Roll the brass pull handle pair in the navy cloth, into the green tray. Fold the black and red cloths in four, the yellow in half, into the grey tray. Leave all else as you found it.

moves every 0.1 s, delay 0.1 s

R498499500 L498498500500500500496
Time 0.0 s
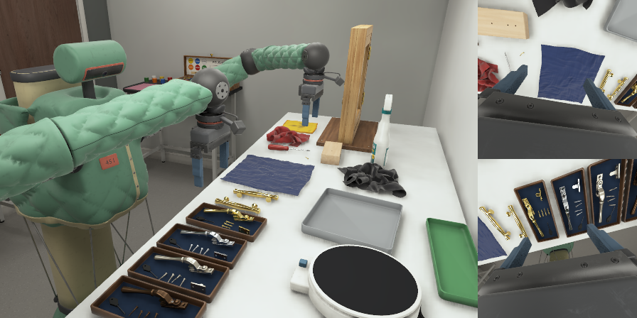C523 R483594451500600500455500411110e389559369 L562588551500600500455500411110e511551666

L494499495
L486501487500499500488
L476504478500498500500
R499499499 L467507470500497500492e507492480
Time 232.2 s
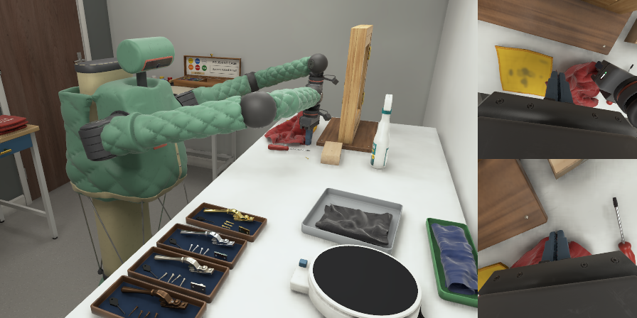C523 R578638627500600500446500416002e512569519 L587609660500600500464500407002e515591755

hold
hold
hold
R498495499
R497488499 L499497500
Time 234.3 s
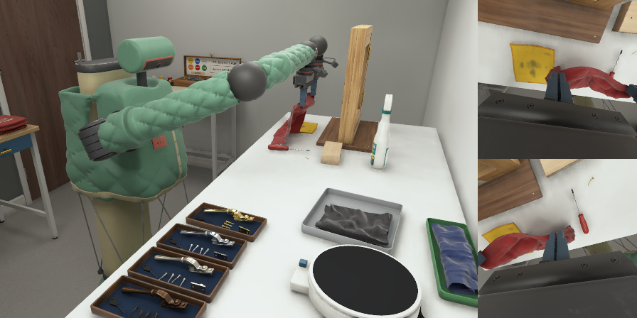C523 R567590622500600500455500411002e502545513 L585587661500600500456500410002e518585752

R494469500 L497471500e501482496
R495471499 L497473500e499477496
R495471498 L497473499e498476496
R495470498 L497473498e497475496
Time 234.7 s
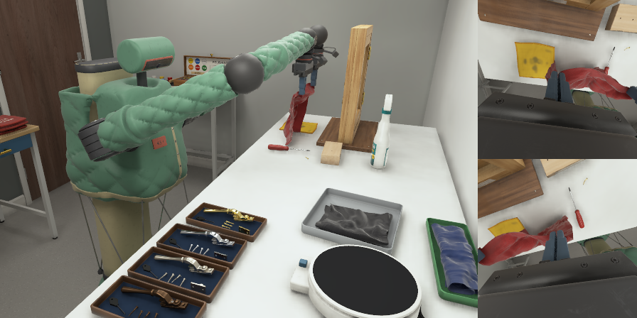C523 R565576622500600500455500411002e500540514 L584575661500600500455500411002e517576751

R495468499 L497470499e497474495
R496467498 L496469499e496473495
R496467498 L496468499e496473494
R496467498 L497467499e496472493
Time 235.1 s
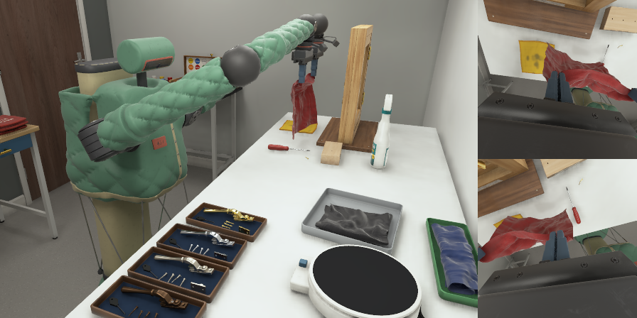C523 R564563621500600500455500411002e497534516 L583563661500600500456500410002e514565749

R496467498 L497467499e495472493
R496467498e494485514 L497466499e494470492
R496471498e489479515 L497470499e494473492
R497477499e490482515 L497476499e496480493
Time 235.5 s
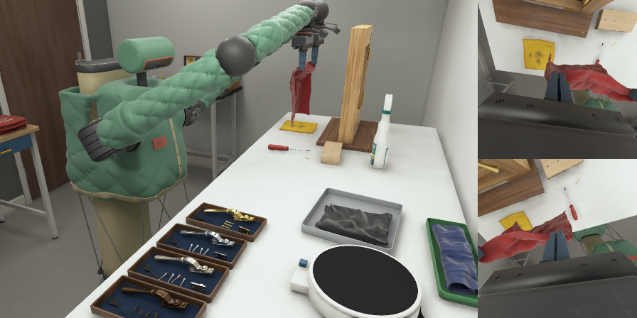C523 R563551621500600500455500411002e492526519 L583550660500600500455500410002e511553747

R498486499e497493512 L498485499e499489495
L499493499
R500499499
hold
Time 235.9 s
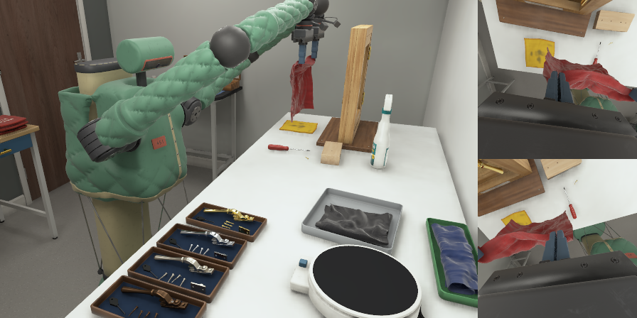C523 R563549621500600500455500411002e491523520 L583548660500600500455500410002e510549746

hold
hold
R497498499
R496498499 L497498499
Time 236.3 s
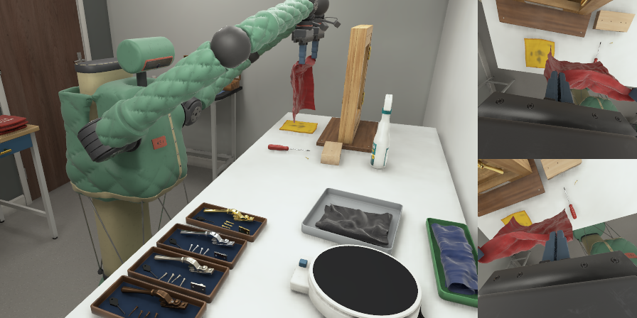C523 R563549621500600500455500411002e490523520 L583548660500600500455500410002e510549746

hold
hold
L498498500
hold
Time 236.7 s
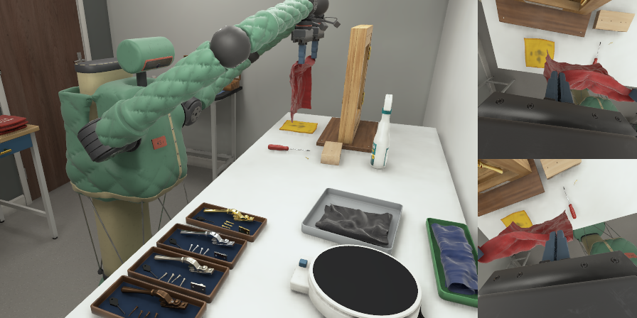C523 R563549621500600500455500411002e490523520 L583548660500600500455500410002e510549746

R498498499 L498498499
R496498494 L496498494
R493499486 L493499487e507501495
R489499476 L489500477e513503491
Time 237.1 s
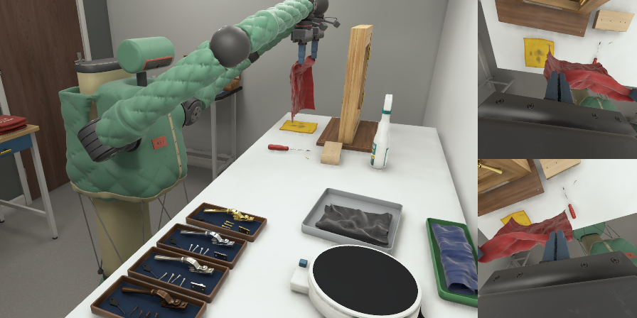C523 R561549617500600500455500411002e490523517 L581548657500600500455500411002e511549745

R485499468 L486500469e515502489
R484499465 L485500466e512496488
R484499464 L484500466e508489487
R485499465 L485500467e507487486
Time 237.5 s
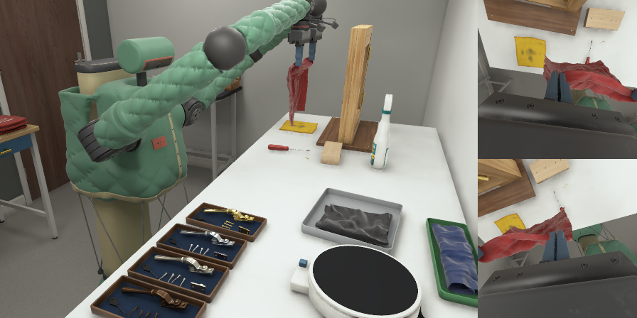C523 R556549604501600500455501411002e486523502 L576549645500600500455500410002e515547741

R486499465 L486500467e508487485
R487500465 L487500466e508486484
R488500464 L488500465e508484482
R488500463499500499500 L488500464499501499500e509485481
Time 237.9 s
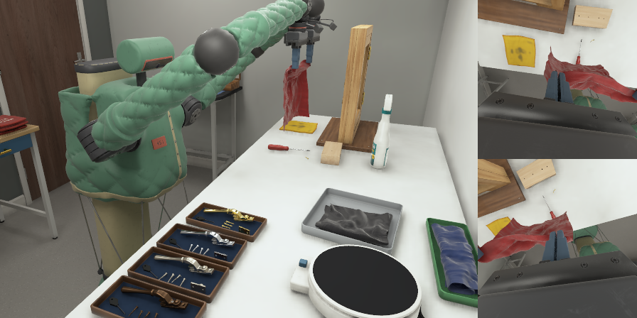C523 R551550590500600500455500411002e481523488 L571550631500600500455500410002e517540734

R488500462 L489500463e509486481
R488500462499500498500 L489500463499500498500e509485479
R490500462499500498500 L490500464499500498500e509486479
R491500463499500498500 L492500464498500498500e509486478
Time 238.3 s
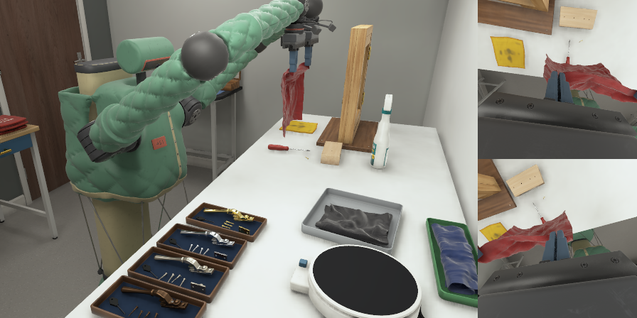C523 R547550574503600499455501411002e474525475 L568550616503600499455501411002e519533727

R492500463499500498500 L493500463498500498500
R492500463499500498500 L493500464499500497500
R493500463498500498500e486507476 L494500464499500497500
R494500463498500498500e486506478 L495500464498500498500
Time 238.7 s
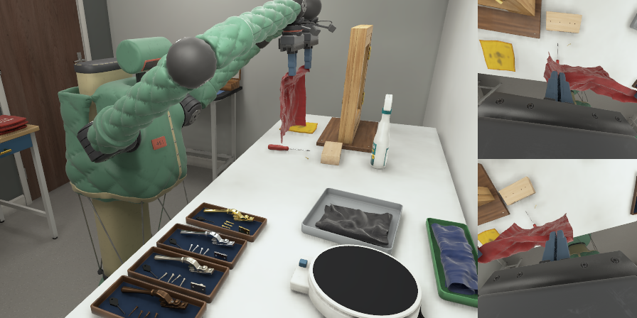C523 R545551557506600497455500411002e467527463 L566551599506600497455501411002e522526717

R496500463499500498500e487508478 L496500464498500498500
R498501461499500498500e488511477 L498500462
R499500460499500498500e488512478 L500500461499500498500
R501500460498500498500e488511480 L501500461499500497500
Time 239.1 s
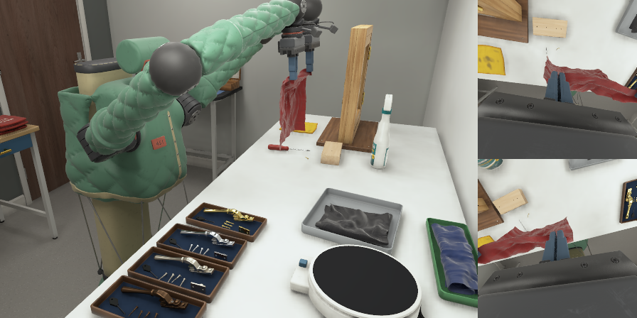C523 R545552543509600496455500411002e460530453 L566552585508600496455500411002e525520706

R502500461498500497500e489512481 L502500462498500497500
R503500461498500497500e489512482 L504501462498500497500
R505501461499500497500e490513483 L506501462498500497500
R507502461499500497500e491512484 L507501462498500497500
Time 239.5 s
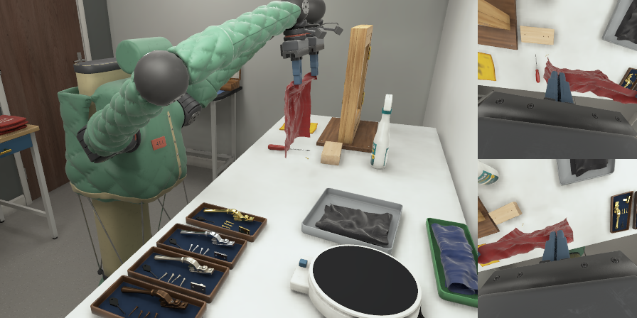C523 R547553527513599494455500411002e453533445 L568553569512599494455500411002e528516693

R509502464498500497500 L508501464499500497500
R510501465498500497500 L511501466498500497500e510494465
R511502467498500497500 L512501468498500497500e509496466
R514501466498500497500 L515502468498500497500e510499465
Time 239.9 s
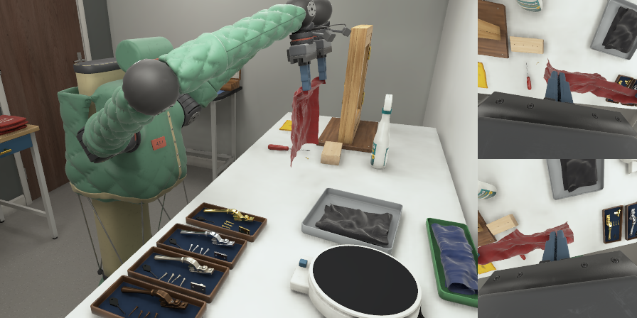C523 R552554512517598492455500411002e449536440 L573554555516598492455500411002e531512681

R517502467498500497500 L517503468498500496500e512501464
R519503467499500496500 L520503468498500496500e512502464
R520504468498500496500 L520504469498500496500e512503465
R518503473498500497500 L518503474e511505469
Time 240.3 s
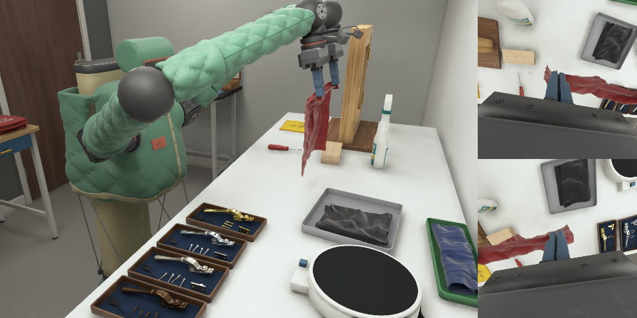C523 R561556497521597489455500411002e448540437 L582556540521597489455500411002e534512669

R514501481 L514501481499500497500
R508499490499500498500 L508500491
L502498497
hold
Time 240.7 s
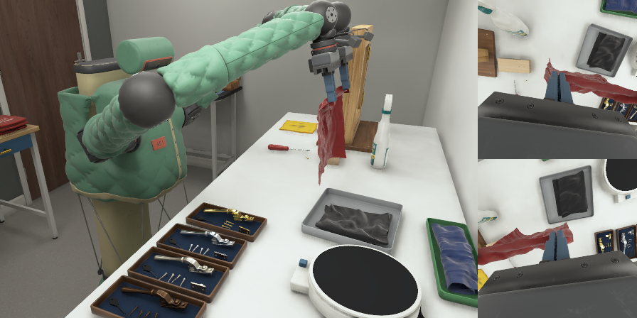C523 R564557493523597488455500411002e449541436 L586557536523597489455500411002e535512664

hold
hold
hold
R500500500 L500500500
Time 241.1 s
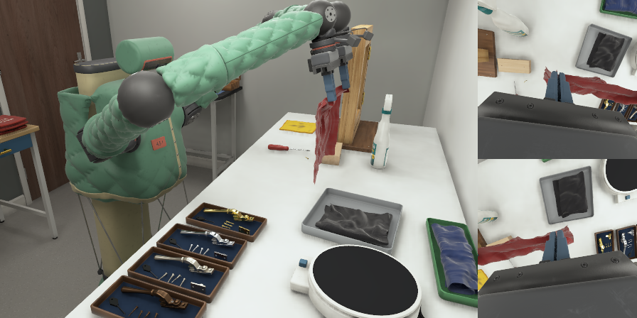C523 R564557493523597488455500411002e449541436 L586556536523597489455500411002e535512664

R501500501 L501500501
hold
L500499502
hold
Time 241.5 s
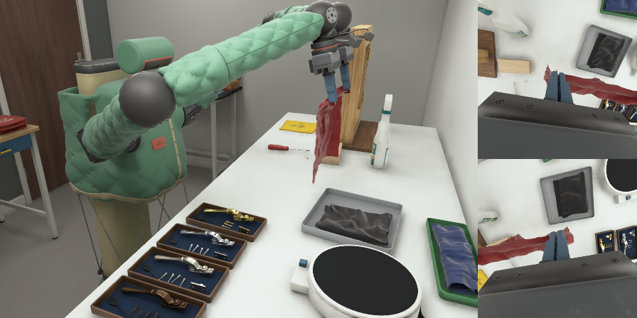C523 R565557493523597488455500411002e449541437 L586557536523597489455500411002e536512664

hold
hold
hold
hold
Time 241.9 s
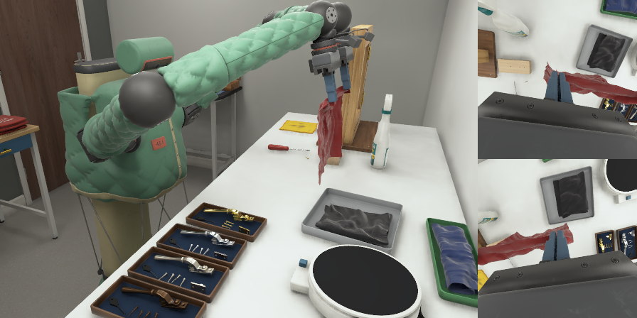C523 R565557493523597488455500411002e449541437 L586557536523597489455500411002e536513664

hold
hold
hold
hold
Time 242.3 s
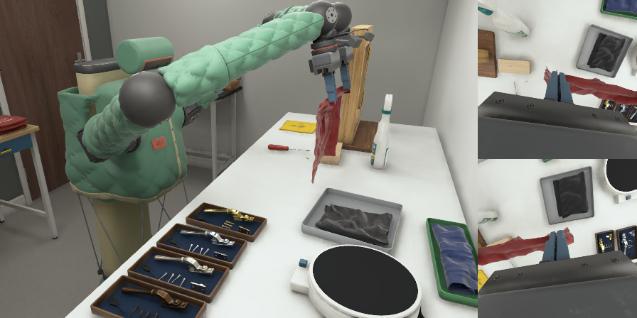C523 R565557493523597488455500411002e449541437 L586557536523597489455500411002e536513664

hold
hold
hold
hold
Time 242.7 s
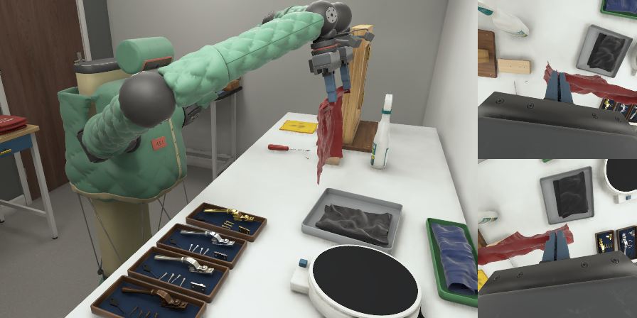C523 R565557493523597488455500411002e449541437 L586557536523597489455500411002e536513664

hold
hold
hold
hold
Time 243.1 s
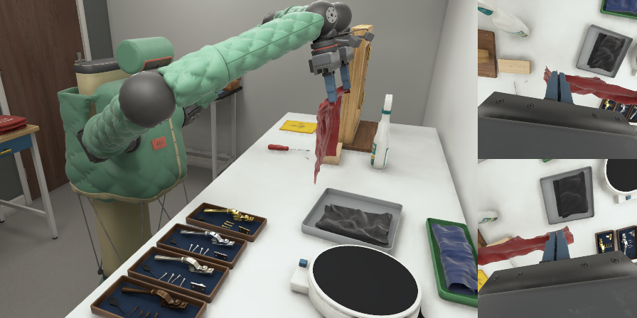C523 R565557493523597488455500411002e449541437 L586557536523597489455500411002e536513664

hold
hold
hold
hold
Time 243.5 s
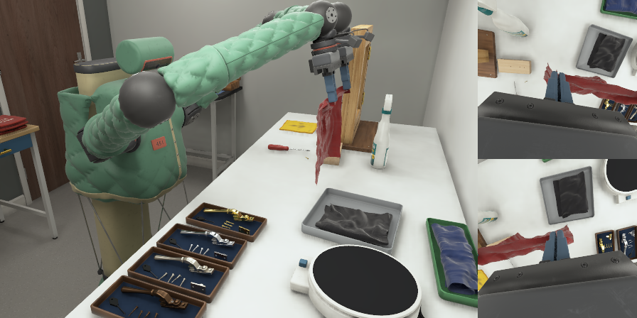C523 R565557493523597488455500411002e449541437 L586557536523597489455500411002e536513664

hold
hold
hold
hold
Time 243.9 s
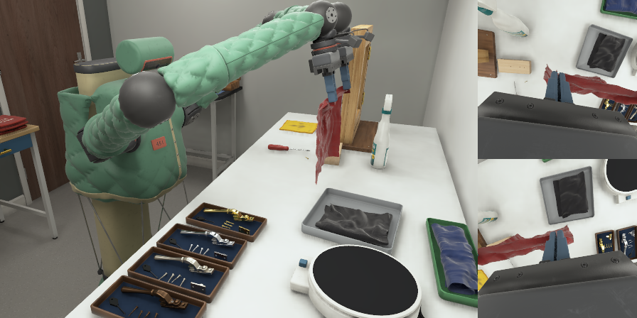C523 R565557493523597488455500411002e449541437 L586557536523597489455500411002e536513664

hold
hold
hold
hold
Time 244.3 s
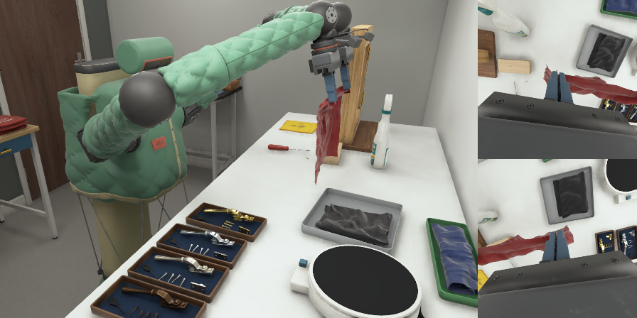C523 R565557493523597488455500411002e449541437 L586557536523597489455500411002e536513664

hold
R494501503 L494501503
R489505506 L489505506
R483508508 L483508509499500500500
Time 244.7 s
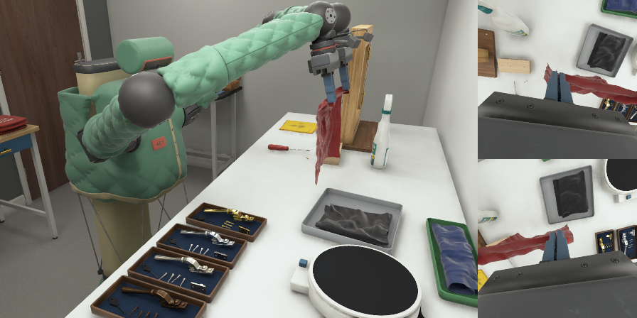C523 R563558494523597488455500411002e448542436 L585558538523597489455500411002e536513666

R478511510 L479510511e501503509
R476513511 L478513512e500503509
R476515511 L477514512e501504509
R477515510501500501500 L478516512501500501500e503505508
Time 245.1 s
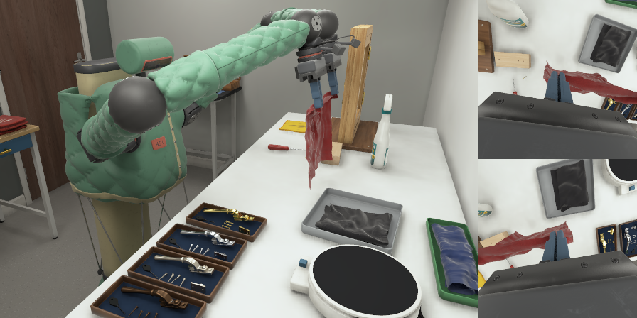C523 R554564498524596488455500411002e444544432 L576564542523596488455500411002e534513672

R478516510 L479515512e503505507
R479516511501499501500 L479516511e503505507
R478516511 L479516511500500501500e503506506
R478515510501500502500 L478515511500500502500e503505506
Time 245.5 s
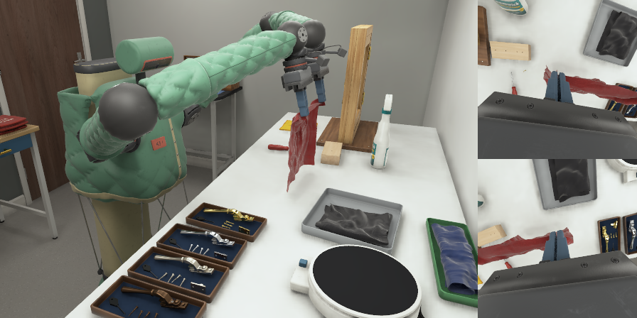C523 R545571502523597489456500410002e440546428 L568571546522597488455500411002e533514678

R477516511 L477515512501500502500e502505506
R478516511 L477515512
R477516511500500501500 L478516511501500501500
R478515511501500501500e496506495 L478516511
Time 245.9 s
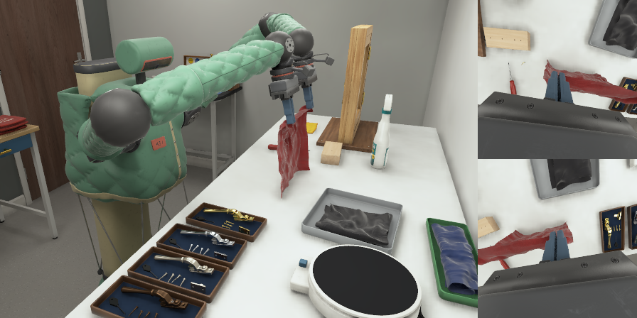C523 R536578507521597490455500411002e437549426 L559578551521597489455500411002e533515682

R478516511501500502500 L478516511501500501500
R478515511 L478515511501500502500
R477516511 L478516511e502504504
R478516511501500502500 L478516512501500502500e501504504
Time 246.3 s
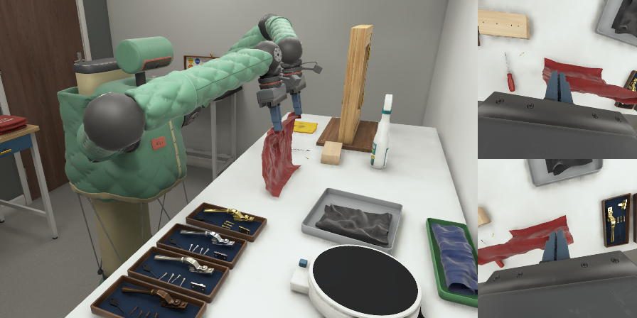C523 R528585511520598491455500411002e434550423 L550585555519598490455499411002e532516686

R478516511 L478516512e502504503
R479516510501500502500 L478516511501500502500e503505502
R478516511501500502500 L479516511501500502500
R478517511501500503500 L478516511501500502500
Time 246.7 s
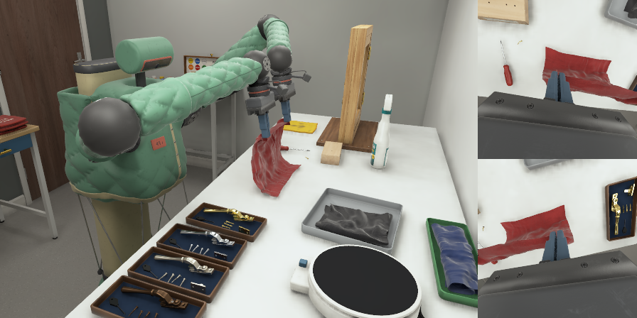C523 R518593516516598492455501411002e433553422 L540594560516598491455499410002e532517689

R478516511501500503500e499507496 L478516511501500502500
R478516511501500503500e498505496 L478516511502500503500
R477516511501500502500 L478516511502500503500
R478517511501500502500 L478516511502500503500
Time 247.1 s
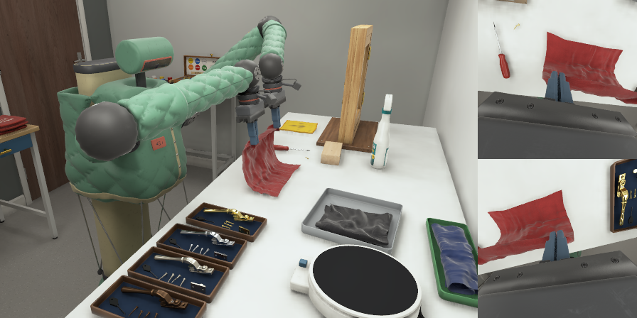C523 R510600520513599493455500411002e432554421 L532600564513599493455500410002e532519691

R478517511502499503500 L478517511e503504500
R478517511502500503500 L478517511501500503500e503503499
R478516510501500503500 L478516511501500503500
R478516511501500503500 L478516512502500503500
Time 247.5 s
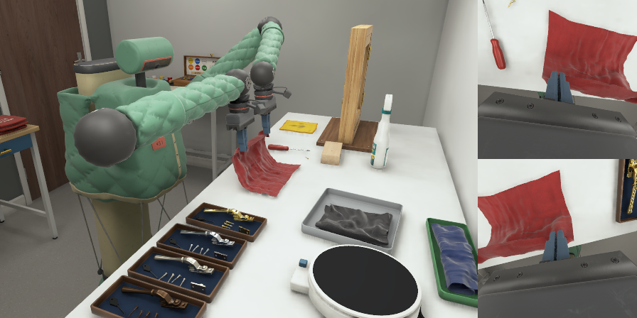C523 R501607524510599495455500411002e431557419 L523607568509599495455499410002e533520692

R478517511502500503500 L479517511502500503500
R478517511502500503500e502509498 L478518511502500503500
R479516510502500504500e502507498 L479517511502500503500
R482513508 L482513509501500503500
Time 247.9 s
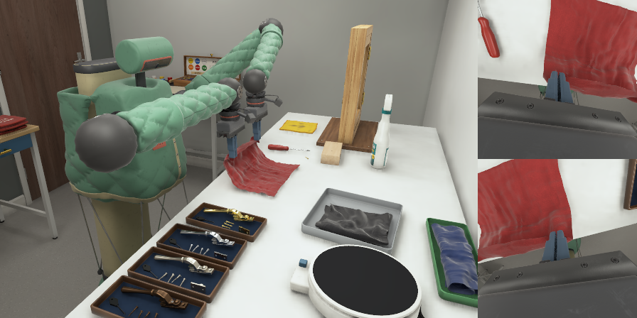C523 R492615529505600498455501411002e432559419 L514616573505600498455500410002e534521692

R487510506501500502500 L487509507501500502500
R493505503 L493504504
R497501501
hold
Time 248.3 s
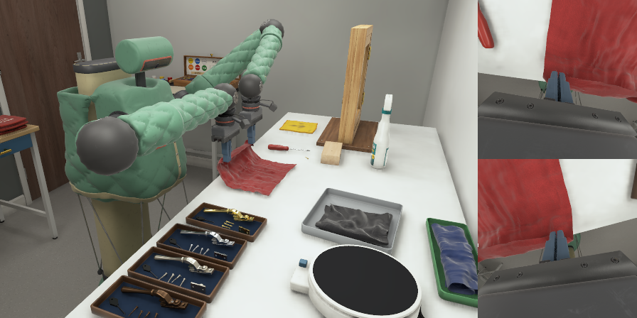C523 R490618530503600499455501411002e432561418 L512618574503600498456500410002e535522692

hold
R501495500500500501500 L501495499500501501500
R504491499 L504491498501501501500e501500497
R507487497500499502500 L508488497501500502500e500499497
R509485496 L510486495501500502500e502501496
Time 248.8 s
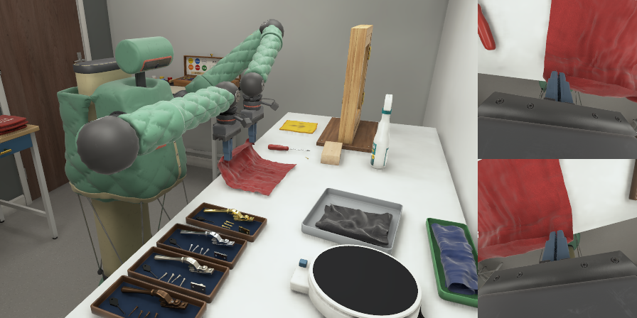C523 R491615529502600499455500410002e433560419 L514615574501600499455500411002e534521692

R512486495500500502500 L512487494501500501500
R513490495 L513490494501500501500
R514495494 L514495494
R515498494 L515497493
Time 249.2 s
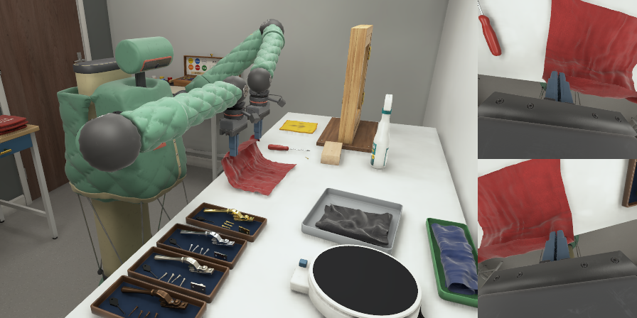C523 R497611527500600499455499410002e434560420 L519611571499600500455500411002e535522691

R516500493e504504500 L515500492
R516501492 L516501492
R516501492 L517502492e507503489
R516502492 L517502492
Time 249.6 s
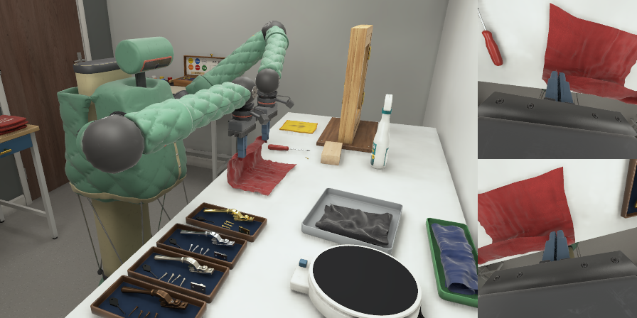C523 R504612524500600499455499410002e435561420 L527612568499600500455500411002e537524689

R515503493 L515503493
R514506493 L514505494
R514508494 L513508494
R513510494 L512510494
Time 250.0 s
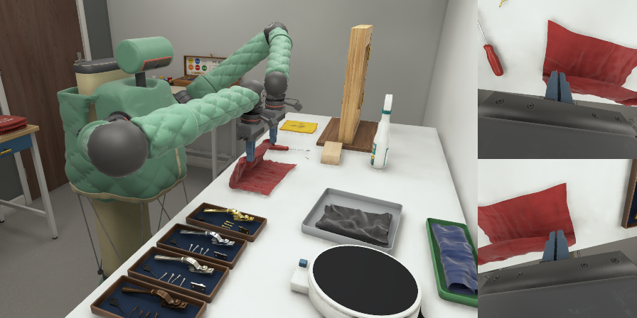C523 R511615521500600499455499410002e437563420 L534615565499600500455500411002e540525686

R512512495 L512512494
R511513495e505509500 L512513495e509507488
R510513496e505507500 L510513496
R509513496 L509513496
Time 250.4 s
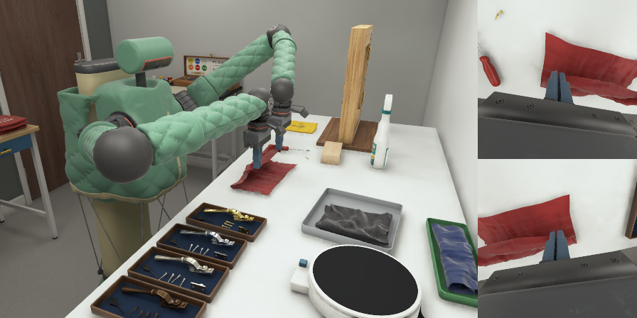C523 R516620519500600499455499410002e439566420 L538620563499600500455500411002e542527683

R509513496 L509514496
R509514496 L509514496
R508516496 L508515496
R507516497 L507515497
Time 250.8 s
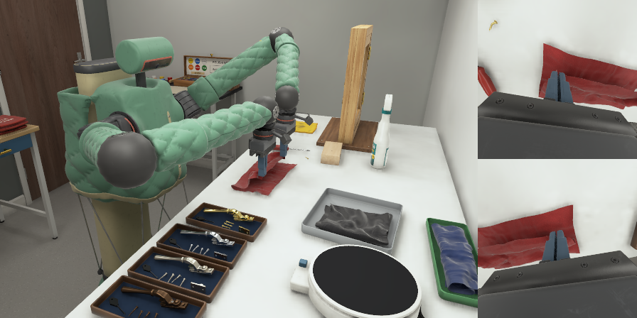C523 R520627517500600499455499411002e441570420 L542627561499600500455500411002e545531680

R506515497 L506516497e508508488
R506515497 L506514497
R504512498 L504512498
R503508499 L503509499
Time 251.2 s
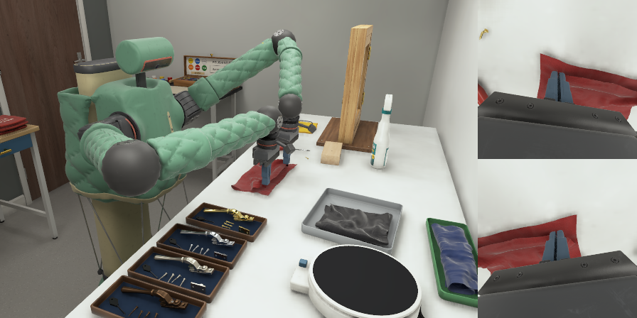C523 R523634516500600499455499410002e442574420 L545634560499600500455500411002e547533678

R501504499 L501504500
L500500500
hold
hold
hold
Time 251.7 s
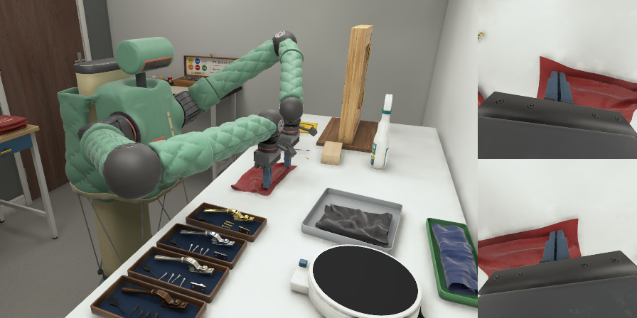C523 R523635516500600499455499410002e443574419 L545635559500600500455500411002e548534677

hold
R499499501500498500500 L499499500500503500500
R499499501501495500500 L499500500500505500500
R499500501501492500500e502504500 L498500500500508500500
R499501501500490500500 L498501500500510499500
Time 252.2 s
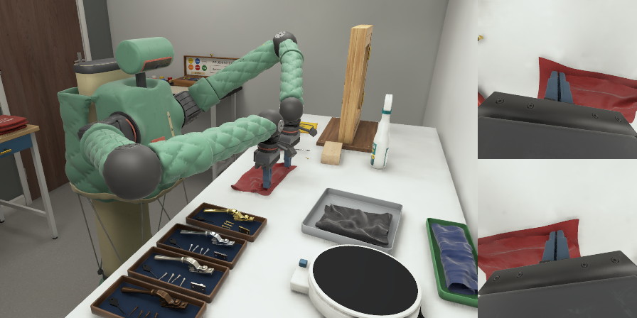C523 R523635516500600500463500407002e442575419 L545635559500600500448500415002e549535677

R499501502500489500500 L498501500500510499500
R499501502500489500500 L498502501500510500500
R499501501500490500500 L499501500500511500500
R499501501500490500500 L499501500500511500500e504505494
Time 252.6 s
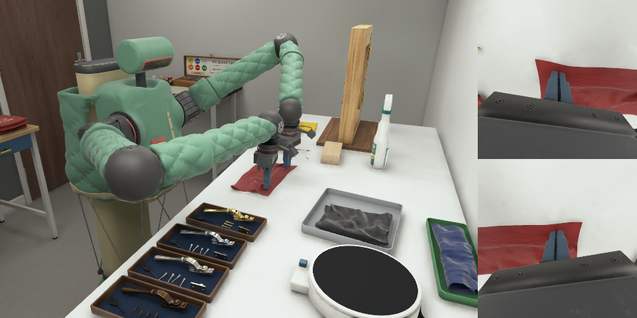C523 R523636516500600500477500403002e443576419 L545636559500600500435500424002e550537678

R499500501500491500500 L498500500500508500500
R499500500500493500500 L498500500500506500500
hold
R499499500
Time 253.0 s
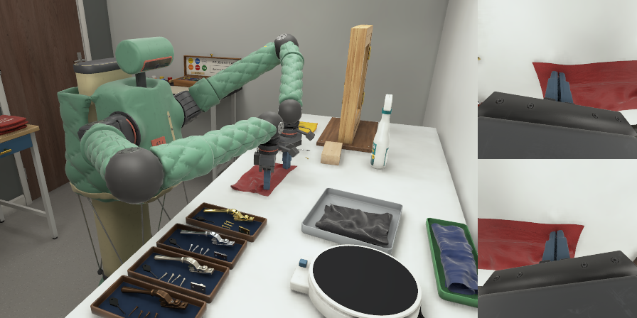C523 R523637516499600500485500401002e443577419 L545637559500600500430500429002e550537677

hold
hold
L499498501500501499500
hold
hold
